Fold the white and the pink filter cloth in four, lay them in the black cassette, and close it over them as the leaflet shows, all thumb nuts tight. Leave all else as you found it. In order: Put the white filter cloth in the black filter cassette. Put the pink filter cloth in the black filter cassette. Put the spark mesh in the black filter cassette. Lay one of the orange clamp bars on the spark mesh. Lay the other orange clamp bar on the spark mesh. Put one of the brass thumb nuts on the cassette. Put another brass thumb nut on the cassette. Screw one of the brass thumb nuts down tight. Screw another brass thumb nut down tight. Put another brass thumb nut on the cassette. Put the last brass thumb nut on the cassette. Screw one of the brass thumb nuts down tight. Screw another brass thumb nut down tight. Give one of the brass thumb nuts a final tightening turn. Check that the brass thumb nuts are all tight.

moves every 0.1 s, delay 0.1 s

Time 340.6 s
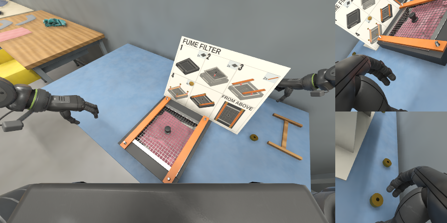C555 R628606350499600499447500585050t512508604i520570605m505570605r492534555l482533550e626555260 L425592307500600500413500450050t513492605i520430605m505430605r492466555l482467550e370560233 E500555

R463511546501506498500
R461510542
R462509537501503499500
R464509533
R466508529
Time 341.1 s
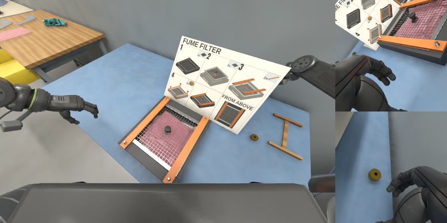C555 R615610368500600499454501589050t512508604i520570605m505570605r492534555l482533550e620555276 L425591307500600500413500450050t513492605i520430605m505430605r492466555l482467550e370560233 E500555

R469507525
R478505517
R487502509
hold
hold
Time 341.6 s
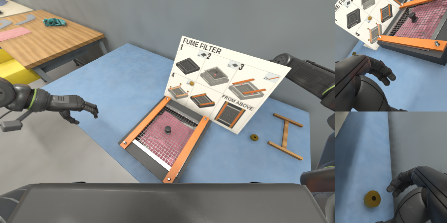C555 R605613377500600500455501589050t512508604i520570605m505570605r492534555l482533550e614557285 L425591307500600500413500450050t513492605i520430605m505430605r492466555l482467550e370560233 E500555

hold
hold
R492507499
R486514498
R485520498
